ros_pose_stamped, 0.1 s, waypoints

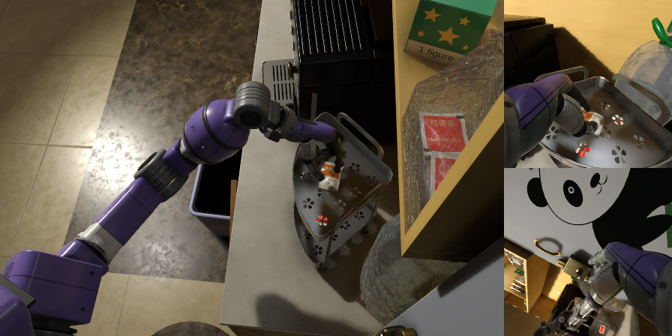R 485 -102 420, 0 100 10, 100 0 -1, 96, tips 15 -12 123, 21 106 124, 4 106 125, -13 107 122. L 562 490 261, 30 -50 -81, -86 -51 0, 11, tips 15 -28 124, 15 -65 125, 6 -44 74, -10 -40 66. Camera 522 64 1124, -13 44 -89, 99 11 -9
right_pose: {position: {x: 0.4847, y: -0.1021, z: 0.4201}, orientation: {x: -0.475, y: -0.474, z: -0.521, w: 0.527}}
right_gripper: {position: 0.0960}
right_thumb: {thumb_x: 0.0149, thumb_y: -0.0120, thumb_z: 0.1231}
right_index: {index_x: 0.0211, index_y: 0.1056, index_z: 0.1242}
right_middle: {middle_x: 0.0039, middle_y: 0.1063, middle_z: 0.1253}
right_ring: {ring_x: -0.0126, ring_y: 0.1067, ring_z: 0.1216}
left_pose: {position: {x: 0.5616, y: 0.4904, z: 0.2614}, orientation: {x: 0.827, y: -0.470, z: 0.266, w: 0.154}}
left_gripper: {position: 0.0113}
left_thumb: {thumb_x: 0.0151, thumb_y: -0.0282, thumb_z: 0.1244}
left_index: {index_x: 0.0154, index_y: -0.0653, index_z: 0.1253}
left_middle: {middle_x: 0.0064, middle_y: -0.0436, middle_z: 0.0744}
left_ring: {ring_x: -0.0101, ring_y: -0.0402, ring_z: 0.0659}

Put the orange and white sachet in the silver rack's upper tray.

right_pose: {position: {x: 0.4844, y: -0.1021, z: 0.4201}, orientation: {x: -0.475, y: -0.474, z: -0.521, w: 0.527}}
left_pose: {position: {x: 0.5556, y: 0.4902, z: 0.2746}, orientation: {x: 0.829, y: -0.468, z: 0.266, w: 0.152}}
left_gripper: {position: 0.0206}
left_thumb: {thumb_x: 0.0152, thumb_y: -0.0197, thumb_z: 0.1244}
left_index: {index_x: 0.0153, index_y: -0.0739, index_z: 0.1253}
left_middle: {middle_x: 0.0063, middle_y: -0.0439, middle_z: 0.0745}
left_ring: {ring_x: -0.0094, ring_y: -0.0400, ring_z: 0.0651}
